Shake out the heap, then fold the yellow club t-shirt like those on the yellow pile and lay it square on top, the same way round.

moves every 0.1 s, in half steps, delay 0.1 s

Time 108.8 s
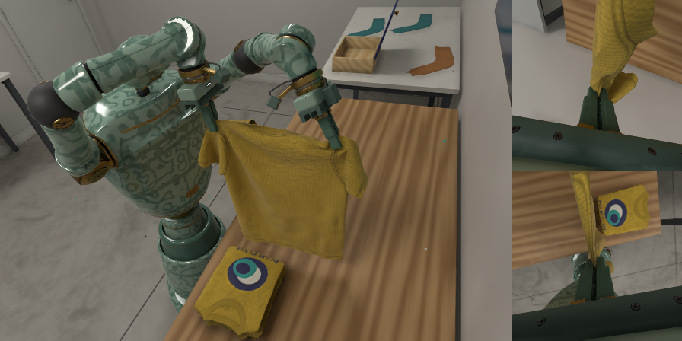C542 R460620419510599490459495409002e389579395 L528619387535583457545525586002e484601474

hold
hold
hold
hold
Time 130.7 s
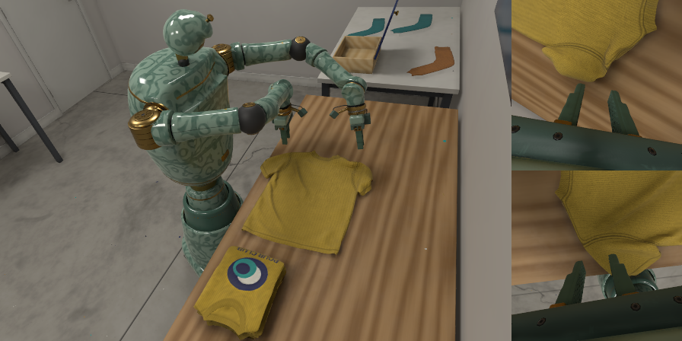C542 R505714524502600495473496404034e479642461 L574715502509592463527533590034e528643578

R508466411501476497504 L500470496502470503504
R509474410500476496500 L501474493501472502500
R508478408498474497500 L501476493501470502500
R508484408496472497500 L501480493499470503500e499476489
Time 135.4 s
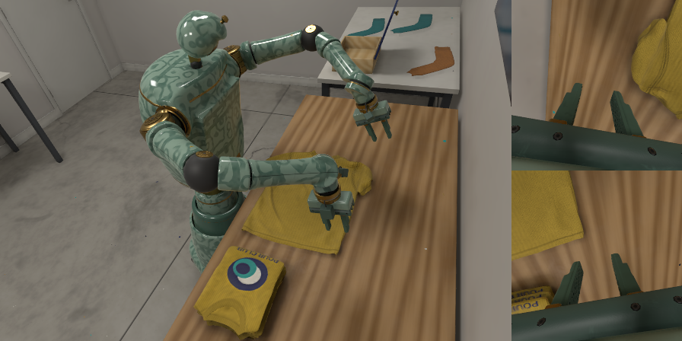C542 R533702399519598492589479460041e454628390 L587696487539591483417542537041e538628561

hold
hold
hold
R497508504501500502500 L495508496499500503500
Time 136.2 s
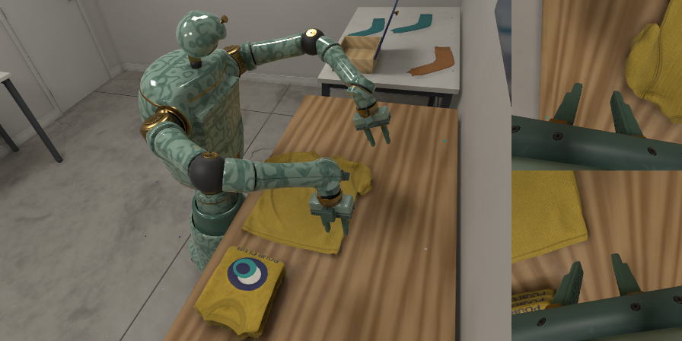C542 R533709401513599495590486459041e458632392 L585703483532593483415536538046e538633556

R500554516505500513500 L482548469501500518500
R500554516505500513500 L481550470501502518500
R501548513504500511500 L481546470500502516500
R500538512502500508500 L485534477500502512500
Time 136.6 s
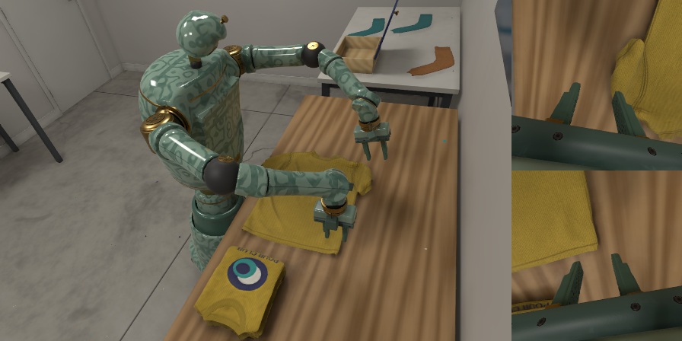C542 R533720404503600499591497459041e464639397 L581713476519597484411524539046e537641547

R498526508503500505500 L489522485499500507500
R497512504 L494510494
hold
hold
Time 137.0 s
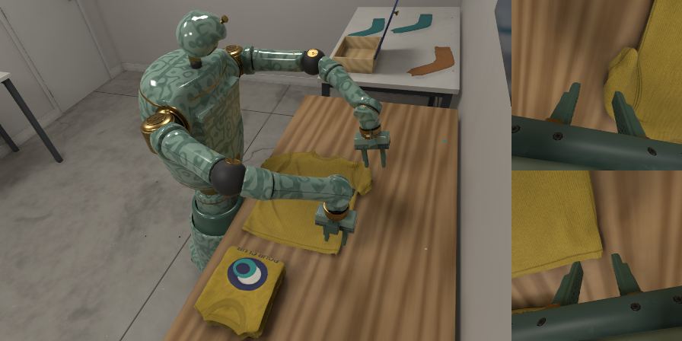C542 R533724405500600500591500459041e466642398 L580716474516597483410521539046e536643544

hold
hold
R500498500
hold
R500498500
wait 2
R499502498 L498504501501500502500
R499506498 L496510500502500503500
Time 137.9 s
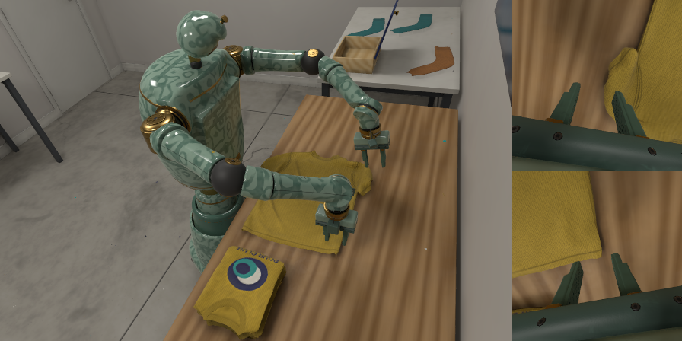C542 R533724405501600500591500459041e466642398 L580716474516597483410521539046e536643544

R500514500 L492520502503502505500
R500518500 L490526503504502507500
R498522501 L490532506505500509500
R498524501 L490536506507500508500
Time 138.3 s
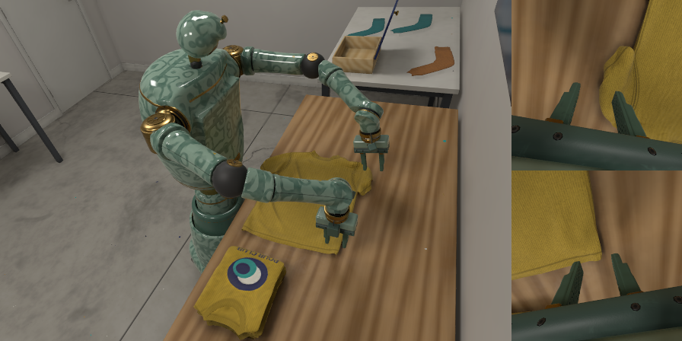C542 R533728405500600500591500459041e467644399 L578722475510599486410515540046e535647541

R500526500 L489540504507500508500
R500526500 L490540503505500509500
R500526500 L495540503504500507500
R498526501 L497538504
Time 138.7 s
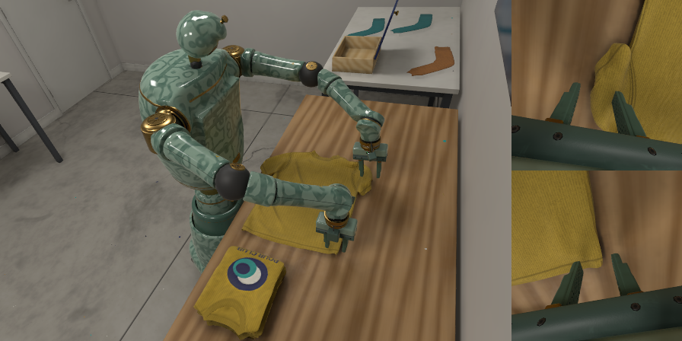C542 R533733405500600500591500459041e467647400 L577730475505599490409508540046e534652537

R498522501 L498534501501500502500
R500518500 L500530500
R500514500 L500522500
R500508500 L500514500
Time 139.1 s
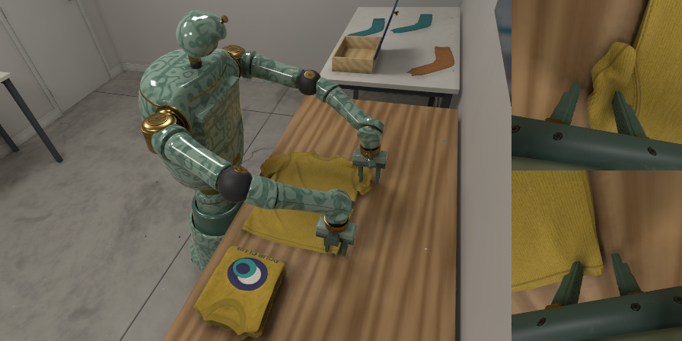C542 R533739405500600500591500459041e468651401 L577738475503600491409507541046e530659533

R498504501 L498506501
L498506501
R500502500
hold
hold
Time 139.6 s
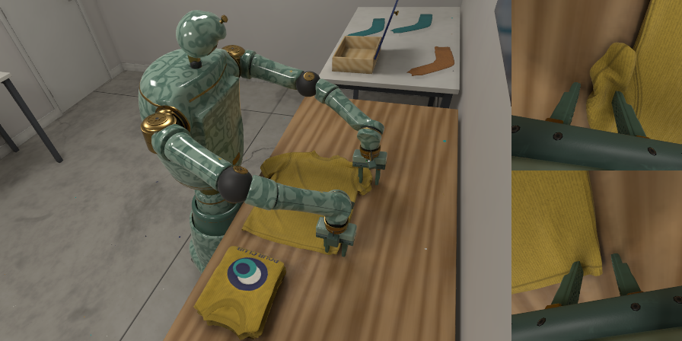C542 R533739405500600500591500459041e468652401 L576738475503600491409507540046e530659533

R497502502498498501492 L497506502502500499491
R493502504498498501483 L492504502500500500482
R491502505500500500500 L490504503499500498500
R490502503500500500492 L491504505499500498490
R490502503500500500500 L490502506
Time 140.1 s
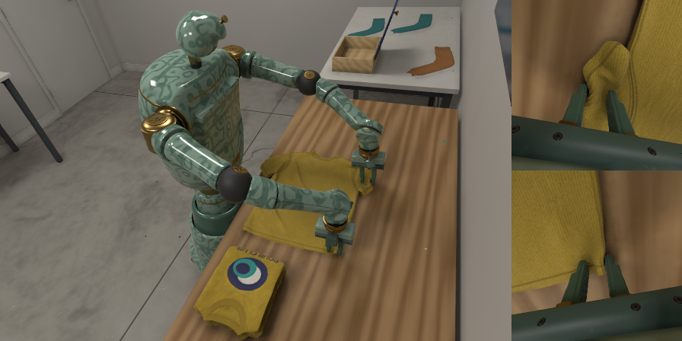C542 R532739406500600500591500459024e468651401 L575738476503600491409507540028e531658534

R490502503500500500493 L489504504500500500492
R490502503 L489504504
R489502504500500500495 L489502504500500500495
R489502504 L490502506500500500495
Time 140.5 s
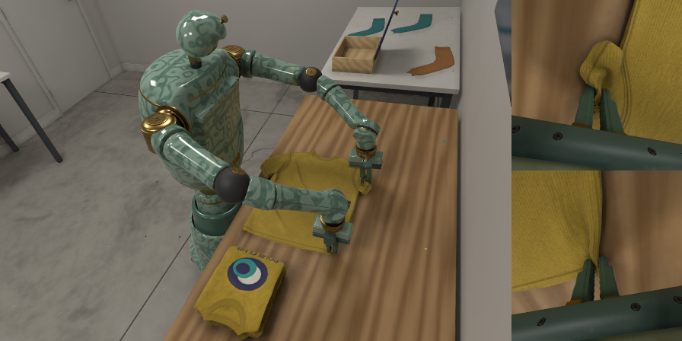C542 R531739406500600500591500459009e467650400 L573738477504600491409507540010e533657537

R490502503 L491504505
L493504504
hold
R497502502501500502490 L497502502500500500490
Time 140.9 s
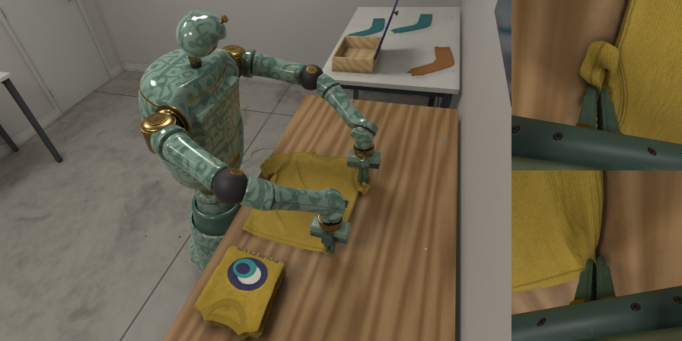C542 R529739407500600499591499459003e466650398 L572738477504599491409508540004e534656540

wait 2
R498502501500500500500
hold
L498500501
R497498502499500498500 L498496501
R496492500 L497488502499500498500
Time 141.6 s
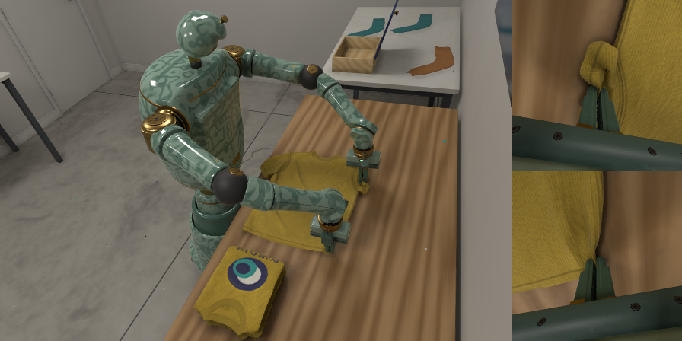C542 R529739407500600500591500459003e465650398 L572738477504599491409508540003e534656540

R496486500498500497500 L497478502500500496500
R496480500499500494500 L493470504500500496500
R494476501498500492500 L490466506499500494500
R492476502496500493500 L488466507499500494500
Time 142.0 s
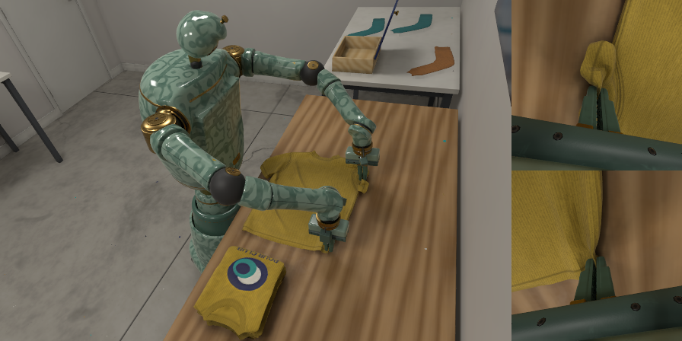C542 R528736407503600499591497459003e464647396 L571734478506599490409510540003e535653543

R490478503496500493500 L484466509497500495500
R487478505498500492500 L481468511497500495500
R484480504498500492500 L476470511499500494500
R484480504496500493500 L472472511499500494500
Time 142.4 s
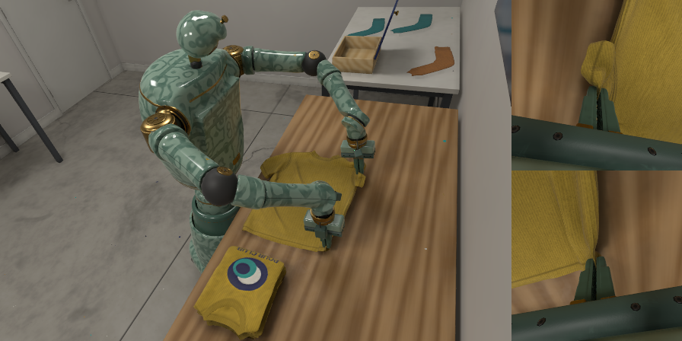C542 R527731407509600496591490460003e459643393 L568727480511599489410515540003e538646549

R485484506497500495500 L473474513499500494500
R483484507497500495500 L472478516499500494500
R482486508496500493500 L469480515499500494500
R481488506498500492500 L468482513499500494500e501474518
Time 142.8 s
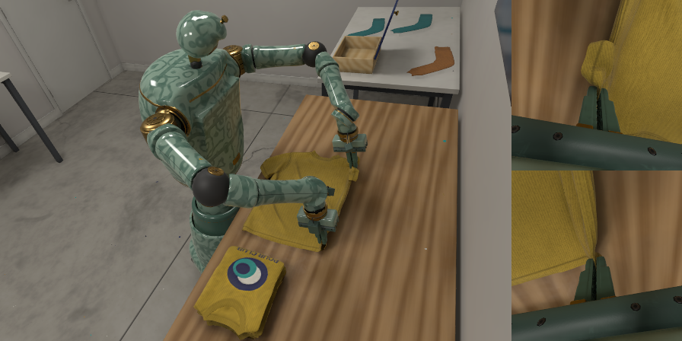C542 R523728408514599494590485460003e455640390 L562722483516598488410520540003e539641555

R481490506499500494500 L467486514499500494500
R480494509497500495500 L467490514499500494500
R481496511496500493500 L465496515499500494500
R482498508498500492500 L466498517499500494500
